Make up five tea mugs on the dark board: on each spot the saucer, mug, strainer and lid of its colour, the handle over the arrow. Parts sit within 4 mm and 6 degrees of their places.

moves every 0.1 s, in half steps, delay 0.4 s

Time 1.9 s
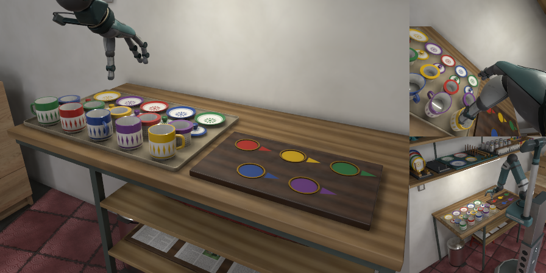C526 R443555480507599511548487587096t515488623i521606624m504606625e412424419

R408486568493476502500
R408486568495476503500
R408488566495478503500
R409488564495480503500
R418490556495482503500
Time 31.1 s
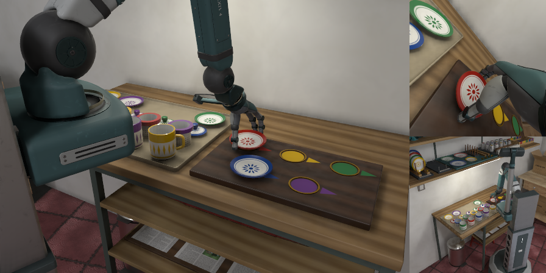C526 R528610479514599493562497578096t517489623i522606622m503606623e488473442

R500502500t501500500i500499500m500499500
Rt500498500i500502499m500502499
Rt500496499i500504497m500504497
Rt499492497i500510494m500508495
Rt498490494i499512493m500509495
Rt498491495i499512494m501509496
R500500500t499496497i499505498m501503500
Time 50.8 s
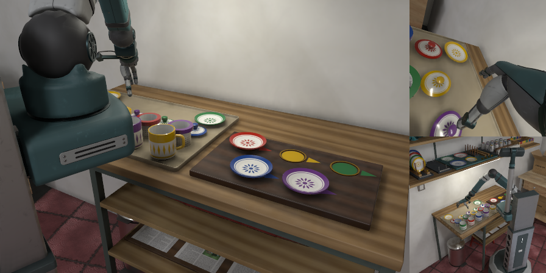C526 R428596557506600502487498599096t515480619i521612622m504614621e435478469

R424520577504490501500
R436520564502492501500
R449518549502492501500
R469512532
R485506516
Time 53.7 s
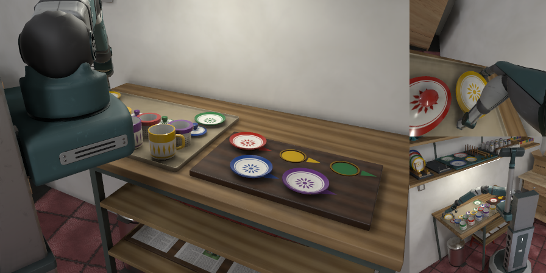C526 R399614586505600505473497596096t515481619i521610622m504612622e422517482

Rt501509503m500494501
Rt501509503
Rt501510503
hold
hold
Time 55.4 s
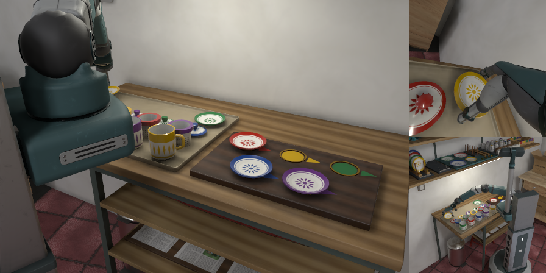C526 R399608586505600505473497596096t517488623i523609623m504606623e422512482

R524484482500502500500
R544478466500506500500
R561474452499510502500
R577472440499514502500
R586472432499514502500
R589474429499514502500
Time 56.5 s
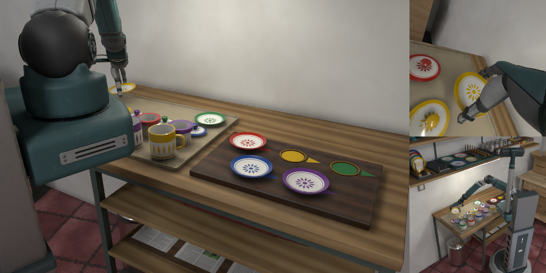C526 R425599565505600505488496599096t517488623i523609623m504606623e434485473

R595490431497520501500
R595490429497522501500
R595490429499522502500
R595492429500522500500
R595494429499524502500
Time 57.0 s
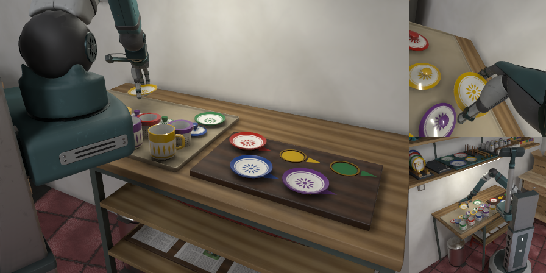C526 R446596548504600504503496600096t517488623i523609623m504606623e444472464

R595496429499524502500
R594496427499524502500
R596498427500526500500
R596500427500526500500
R596500427500528500500
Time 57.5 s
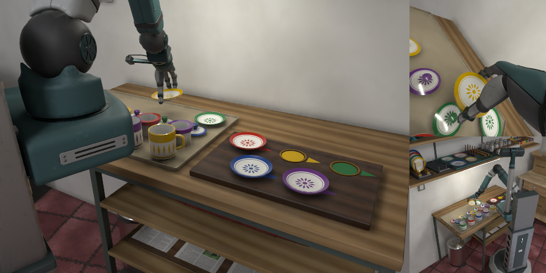C526 R470594530503600503524496597096t517488623i523609623m504606623e455466456

R596502427499528502500
R596504427499528502500
R596506427500528500500
R597506425500528500500
R595508425500528500500
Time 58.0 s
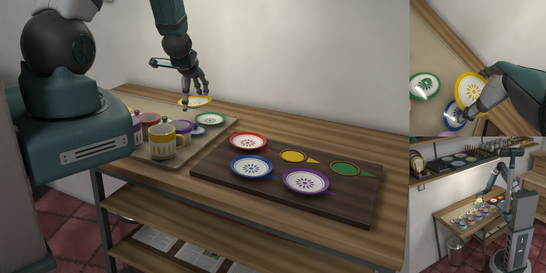C526 R494594511502600503547496588096t517488623i523609623m504606623e465463448

R595510425500528500500
R595512425500528500500
R597512425500530500500
R595514425500528500500
R594516427500528500500
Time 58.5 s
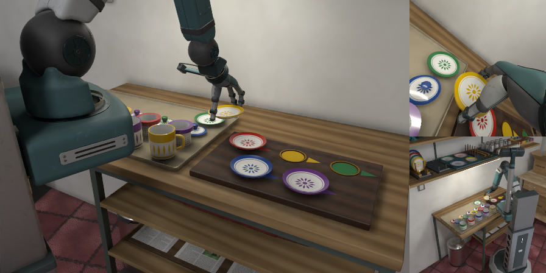C526 R520596491502600503570497572096t517488623i523609623m504606623e477464440

R592518426500526500500
R587520429500524500500
R576520438500520500500
R560518449500516500500
R537512468501510498500
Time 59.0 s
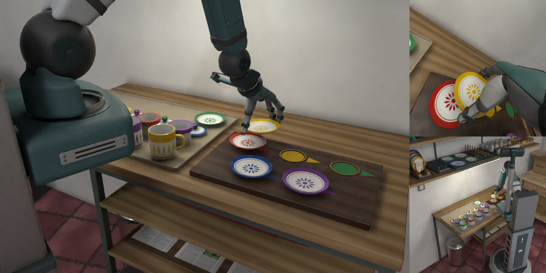C526 R542599475501600504584497554096t517488623i523609623m504606623e490468433

R517506484
R506504494500502500500
R504502495500502500500
R503500497
hold
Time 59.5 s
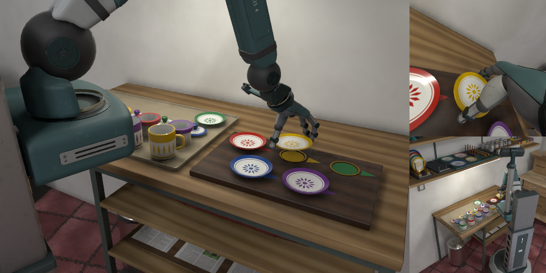C526 R557604463502600504591497541096t517488623i523609623m504606623e497473428

hold
R500506500
R498516499
R498524499
R500526500
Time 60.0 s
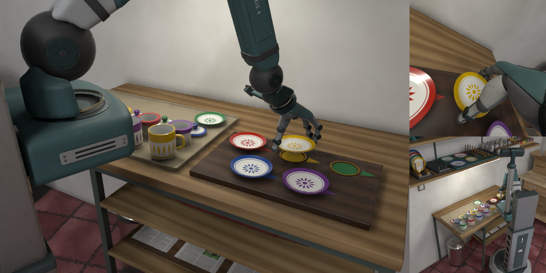C526 R558604462502600504591497540096t517488623i523609623m504606623e497474428

R500520500
R500510500
hold
R500500500
hold
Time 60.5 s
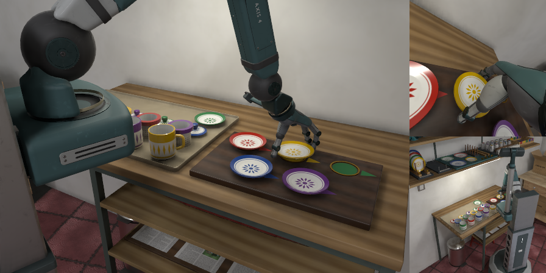C526 R558610462502600504591497540096t517488623i523609623m504606623e500477429

hold
R500500500t500504501m500497500
Rt499500500m500499500
Rt500498500i500502499m500502499
R500498500t500496499i500506497m500504498
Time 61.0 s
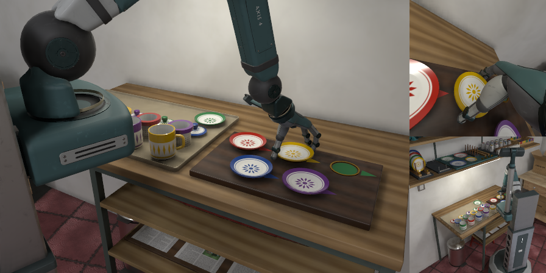C526 R558610462502600504591497540096t517488623i523609623m504606623e500478430

R500488500t500493497i500509494m500510494
R500478500t499492495i499509494m500510495
R500478500t499495497i499503498m500505499
R500486500t499499499i499500499m501498503
R500492500m501497503
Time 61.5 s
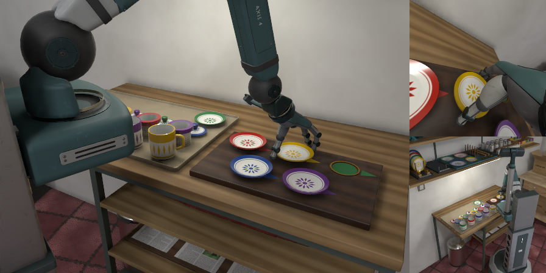C526 R558609462502600504591497540096t517483622i523611622m504610621e500477429

Rt500502500i500502498
Ri500503498
Rt500501500i500503497
hold
Ri500502498
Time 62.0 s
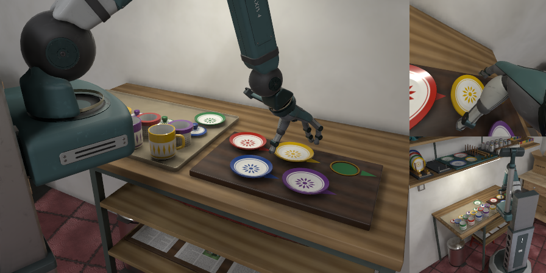C526 R558606462502600504591497540096t516479619i521610622m504614621e498475429

R497498501
R494494506498496499500i500501500
R486488517499492497500
R471484533495484496500
R457482550494476494500
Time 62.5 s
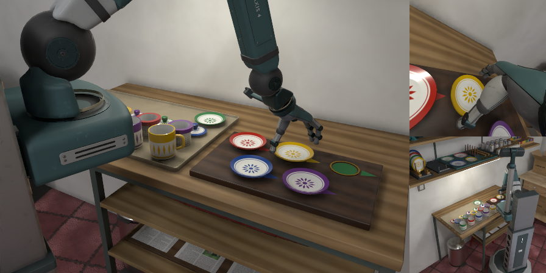C526 R557606462502600504591497540096t515481619i521613620m504614621e498475429

R447482563492470493500
R441484570492466491500
R439486573492466491500
R437490575492466491500
R437492575492464491500
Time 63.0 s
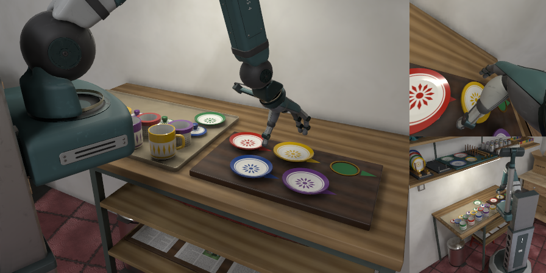C526 R549602472506600500583495555096t516481619i521613620m504614621e492471433

R435494574493464489500
R435496574495466490500
R435498574495466490500
R435500574493464489500
R435502574493464489500
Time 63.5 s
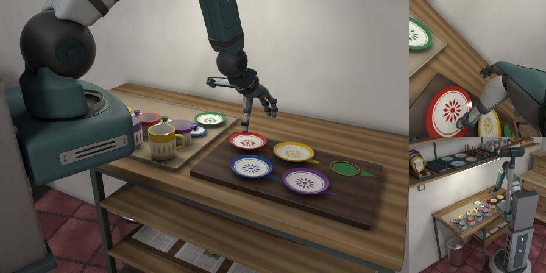C526 R534599490515599496560494580096t516481619i521613620m504614621e484469441

R433506573495466490500
R433508575497466489500
R433508575497466489500
R434510570495468488500
R443512562497472489500
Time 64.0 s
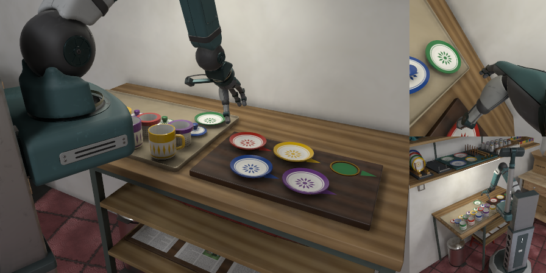C526 R518599509526596497532495595096t516481619i521613620m504614621e475470450

R455514549499478491500
R472508531499486496500
R483504516
R492502506500498500500
hold
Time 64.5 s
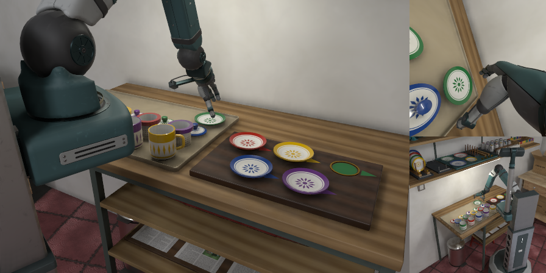C526 R503602525536593502504496600096t516481619i521613620m504614621e468475459

hold
hold
R498508499
R497518501
R499530502
R500538500
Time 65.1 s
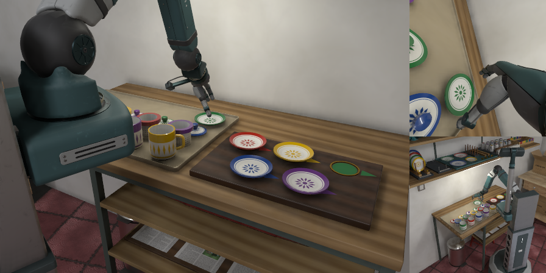C526 R501603528537593503501496600096t516481619i521613620m504614621e467476460

R500540500
R500536500
R500524500
R500512500
hold
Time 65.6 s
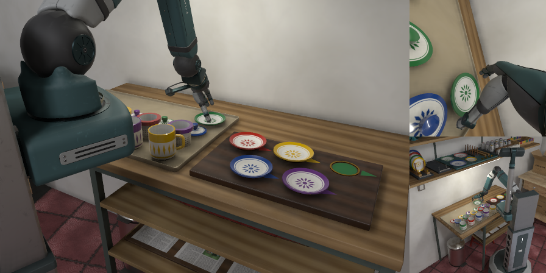C526 R501610528537593503501496600096t516481619i521613620m504614621e469481464

hold
R500500500
hold
Rt499502501i500498501m500497502
Rt500508503i501494502m499494501
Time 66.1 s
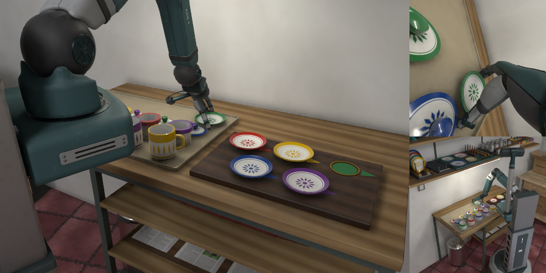C526 R501614528537593503501496600096t516481619i521613620m504614621e470484466

Rt500505502m499494501
Rt501507503i501494502m500494501
Rt501508503i500494502m500494501
Rt501508503i500494502m500494501
Rt501508503i499494502m500494501
Rt501509503
Rt501510502
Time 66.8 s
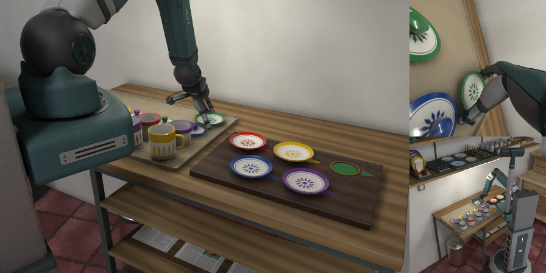C526 R501614528537593503501496600096t516487622i522606622m504607623e470484466

Rt501511503
hold
Ri500495501
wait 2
R500496500
R500490500
R500482500
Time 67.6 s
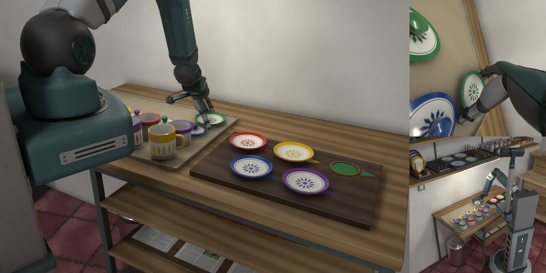C526 R501614528537593503501496600096t516487623i522605623m504606623e470484465

R500474500
R500476500
R498484499
R500490500
R500494500
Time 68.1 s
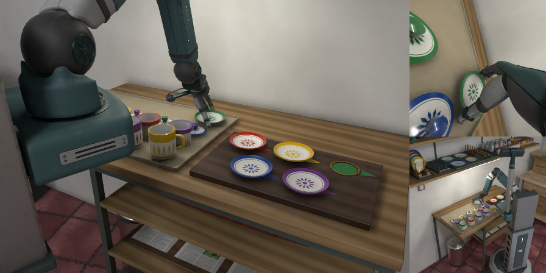C526 R501611528537593503501496600096t517487623i522606623m504606623e469481464

hold
hold
R509492490501502498500
R521486479501506498500
R542480461500510500500
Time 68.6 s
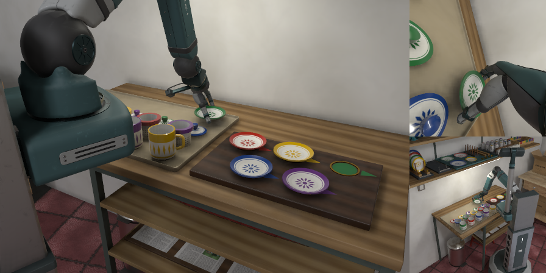C526 R501608528537593503501496600096t517487623i522606623m504606623e469480463

R559478445500516500500
R571476432500520500500
R580478424500522500500
R584480419500524500500
R586484418500524500500
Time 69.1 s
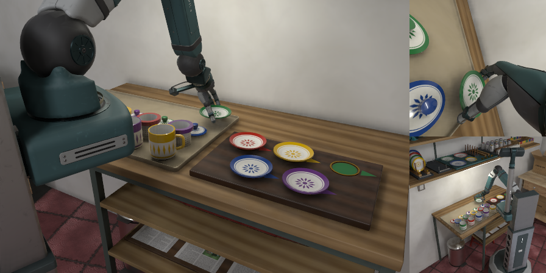C526 R509605520537593501508496600096t517487623i522606623m504606623e472476458

R586488418498524499500
R588490419498524499500
R589490417500524500500
R587492416500524500500
R587496416500524500500
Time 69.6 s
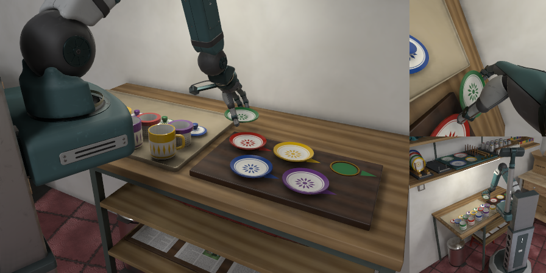C526 R530600500536593493529496596096t517487623i522606623m504606623e481471447

R586500418500524500500
R587502416498524499500
R587502416499522497500
R584506417501522498500
R584510417500522500500
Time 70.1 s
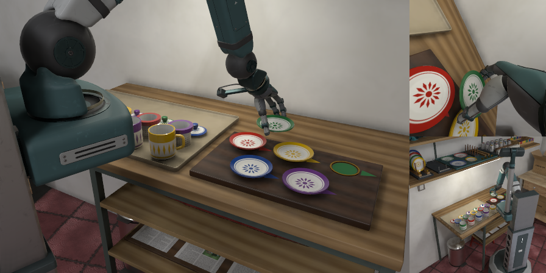C526 R552599479533593485550496587096t517487623i522606623m504606623e490471437

R584512419500520500500
R581512421498520499500
R569514432501516498500
R555514446501512498500
R534510465498508499500
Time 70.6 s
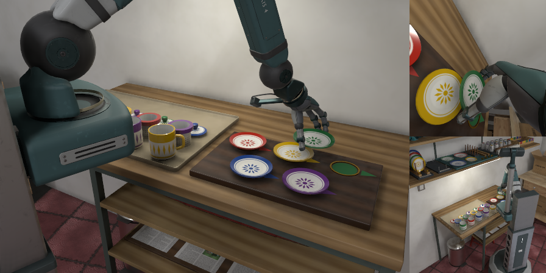C526 R574601458530593479566496575096t517487623i522606623m504606623e500476427

R516504482
R505502491
R503502497
R503500499501500498500
hold
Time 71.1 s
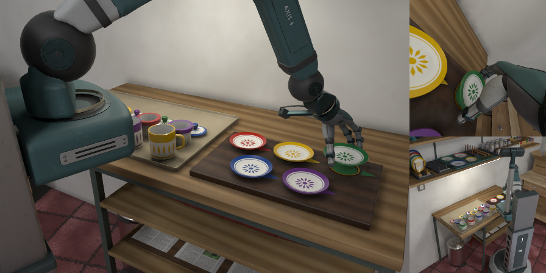C526 R586604446528593476573496568096t517487623i522606623m504606623e506482422

hold
hold
R498508499
R498516499
R498524499
R500526500
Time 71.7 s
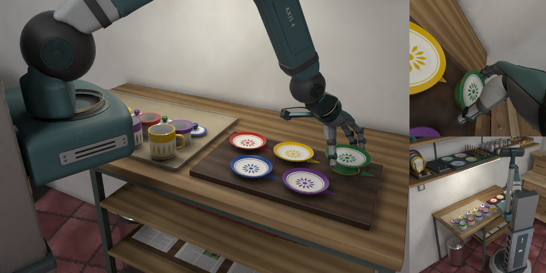C526 R587604446528593476573496568096t517487623i522606623m504606623e507482421

R500520500
R500510500
hold
hold
hold
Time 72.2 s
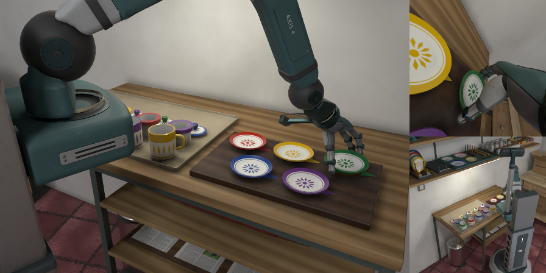C526 R587610446528593475573496568096t517487623i522606623m504606623e509486422

R500502500t500505502i500497501m500497501
Rt500501500i500500501m500500501
Rt500498500i500502499m500502499
R500498500t500497499i500504497m500504497
R500488500t500492496i500508494m500508494
R500478500t499490495i499511493m500509496
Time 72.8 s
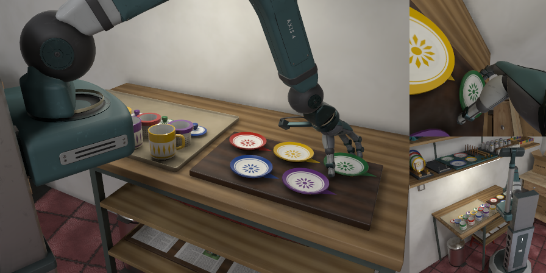C526 R587610446528593475573496568096t517486623i522606623m503606623e509486422

R498478499t498495497i499506498m501504500
R500484500t498499499i499499502m501500503
Rt500501501
R500496500t500503500
hold
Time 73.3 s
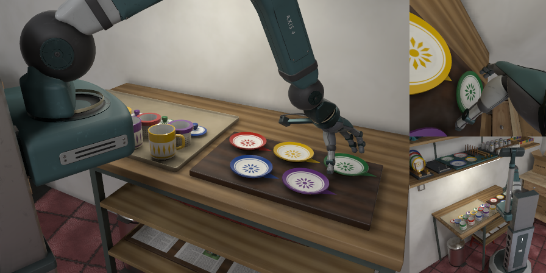C526 R586607446528593476573496568096t516477618i522617616m504616619e508484422

Rt499502500
hold
hold
R490492505t500508504i500490505m500487503
R477484512501498503500t500512505
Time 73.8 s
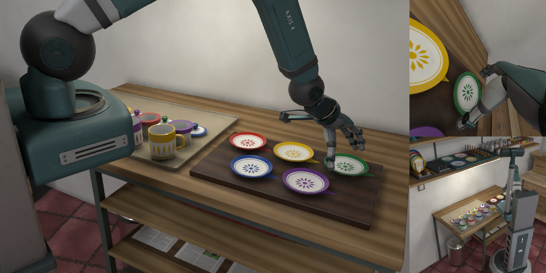C526 R586606446528593476573496568096t515480619i521613620m504614622e507483422

R453476523503496503500i500490505m500488503
R433474534503494503500t500509503i500492502m500494501
R416472541503492503500
R405472548505490504500t500499499i500494501m500497500
R400474551505490506500t500496499i500499500m500499500
R400476553505488506500t500502500i500499500
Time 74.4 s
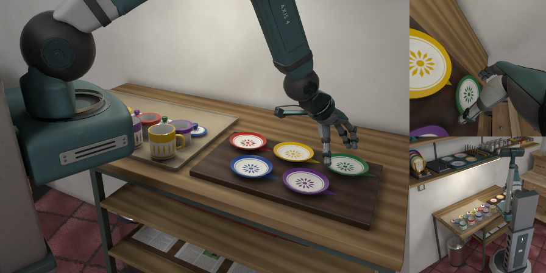C526 R579602449528593477572496569096t515491623i521603625m504601625e502477423

R400478553505486506500t500503501i500501500
R397480554505486506500
R398482552505484506500i500501500
R397484554503484505500
R397484554503482505500
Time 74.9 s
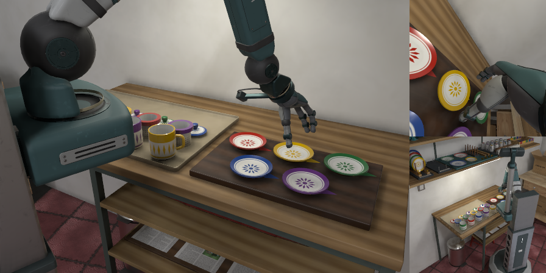C526 R554595462527595483565495576090t515493624i521597626m504598625e489466428

R397486554502482507500
R395486553502480507500
R395488553503478505500
R394488553503478505500
R394490553502478507500
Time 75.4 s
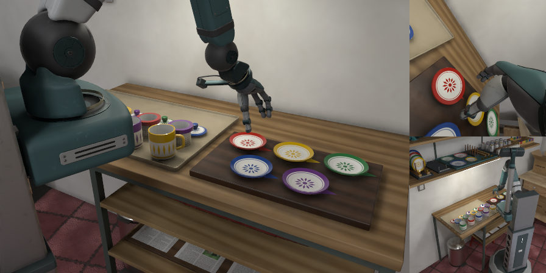C526 R528591475525596490553495585088t515495625i521598626m504598625e476459432

R392490550502478507500
R390492550503476505500
R391492548503474505500
R389494547500474506500
R388494545500474506500
